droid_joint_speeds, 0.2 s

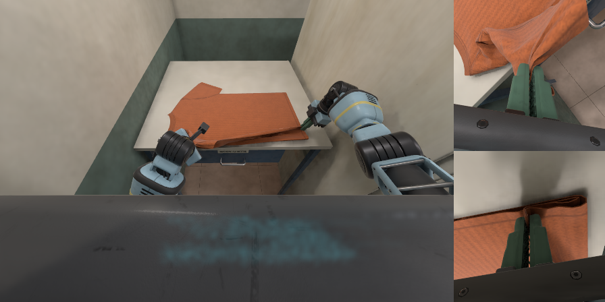R joints 70 23 -28 31 -128 84 -99, 617 -368 178, 10 27 -96, -99 0 -11, 4. L joints 24 7 -29 122 -7 -99 -31, 450 132 244, 62 3 -78, -66 -51 -55, 4. Torso joints 512. Base. Head 0 54. Camera 93 0 715, 58 0 -81, 0 -100 0

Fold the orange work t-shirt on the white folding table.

[0.02, -0.01, 0.00, -0.04, 0.00, -0.01, -0.02, 0.99, -0.17, -0.01, -0.06, 0.09, -0.10, -0.11, 0.10, 0.98, 0.000, 0.000, 0.000, 0.00, 0.00, 0.00]
